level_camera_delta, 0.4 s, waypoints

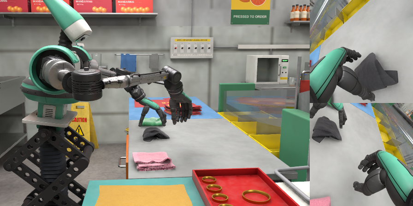R 91 297 1307, 0 100 -1, 43 1 90, 35, tips 15 22 124, 21 72 125, 4 72 125, -12 72 121, -28 74 109. L -14 372 1544, -1 100 0, -99 -1 -15, 96, tips 15 12 123, 21 -105 124, 4 -106 125, -13 -106 122, -28 -104 102. Base. Camera 1240, 0 17 99, 100 0 0

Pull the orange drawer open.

R500500500500500500501t501500500i500500499m500501500r500500501l500500500 L505547495500489499500t500500500i500500500m500500500r500500500l500499499 B500500500
